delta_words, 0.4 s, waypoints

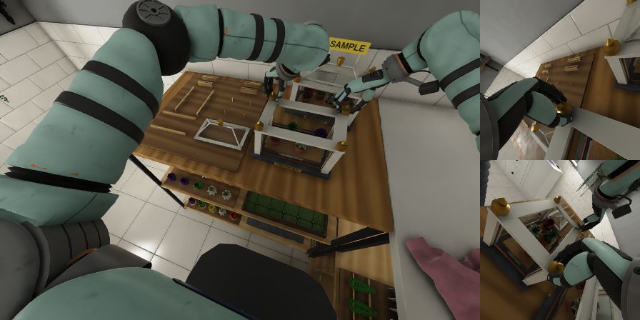R 292 343 392, 0 100 0, -95 0 30, 21, tips 13 23 104, 18 56 105, 3 56 105. L 88 343 477, 1 100 0, 57 0 -82, 22, tips 12 -22 105, 20 -56 106, 5 -57 105. Base. Head 20 47. Camera 493, -5 83 55, 100 6 0

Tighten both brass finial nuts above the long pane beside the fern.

R left 1 away 2 ccw 16 close 16t501508498i499496499m501498500 L near 1 ccw 16 close 19t501489498i500505499m500504498 B499500500 E499500
